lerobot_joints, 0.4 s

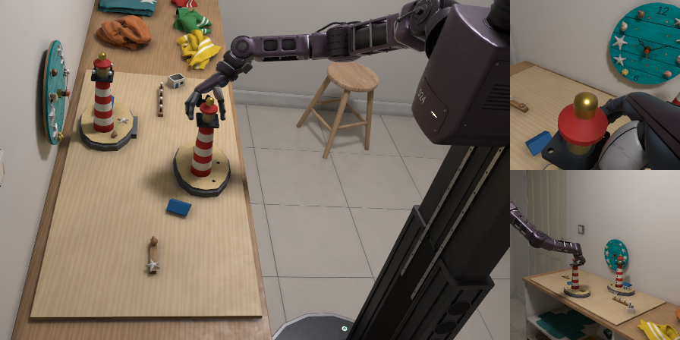R joints 18 51 -19 62 99 -51 -25, 491 -361 219, -4 50 -86, 100 6 0, 72, tips 13 -3 105, 20 82 105, 6 82 105, -8 33 55, -18 33 50. Torso joints 920. Base. Camera 669 784 1032, -22 -74 -64, -98 14 17
{"j1.pos": 18.4, "j2.pos": 50.5, "j3.pos": -19.3, "j4.pos": 61.6, "j5.pos": 98.9, "j6.pos": -50.8, "j7.pos": -24.9, "grip.pos": 90, "thumb_x.pos": 12.9, "thumb_y.pos": -3.2, "thumb_z.pos": 104.8, "index_x.pos": 20.0, "index_y.pos": 81.5, "index_z.pos": 105.0, "middle_x.pos": 5.6, "middle_y.pos": 81.5, "middle_z.pos": 105.4, "ring_x.pos": -7.8, "ring_y.pos": 33.4, "ring_z.pos": 54.8, "little_x.pos": -17.9, "little_y.pos": 32.6, "little_z.pos": 50.0, "t1.pos": 919.6, "forward.pos": 0.0, "left.pos": 0.0, "turn_left.pos": 0.0}

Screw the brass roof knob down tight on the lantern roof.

{"j1.pos": 21.9, "j2.pos": 50.8, "j3.pos": -18.0, "j4.pos": 54.5, "j5.pos": 100.9, "j6.pos": -55.6, "j7.pos": -30.3, "grip.pos": 90, "thumb_x.pos": 13.0, "thumb_y.pos": -3.0, "thumb_z.pos": 104.9, "index_x.pos": 20.0, "index_y.pos": 81.6, "index_z.pos": 105.0, "middle_x.pos": 5.7, "middle_y.pos": 81.5, "middle_z.pos": 105.4, "ring_x.pos": -7.9, "ring_y.pos": 33.4, "ring_z.pos": 54.3, "little_x.pos": -17.6, "little_y.pos": 32.7, "little_z.pos": 49.6, "t1.pos": 919.6, "forward.pos": 0.0, "left.pos": -0.1, "turn_left.pos": 0.0}
